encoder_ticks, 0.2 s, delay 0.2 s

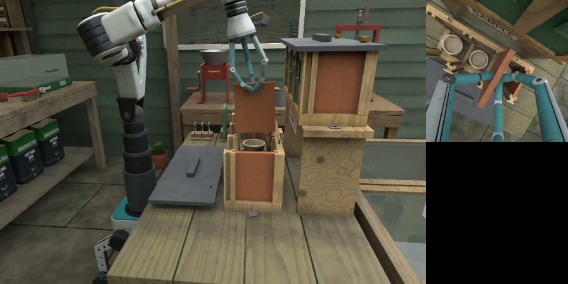R joints 118 73 -93 82 -88 98 -80, 557 -481 327, 24 0 -97, -2 -100 -1, 6, tips 0 -13 198, 4 6 197, -4 6 197. Torso joints 339. Base. Camera 525 -1364 500, -10 93 -36, 100 9 -2
3386,2882,985,2982,1046,3158,1140,6,0,-13,198,4,6,197,-4,6,197,339,0,0,2048

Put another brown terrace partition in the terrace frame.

3369,2897,985,2995,1051,3134,1136,10,0,7,191,-12,-7,188,12,-7,188,339,0,0,2048
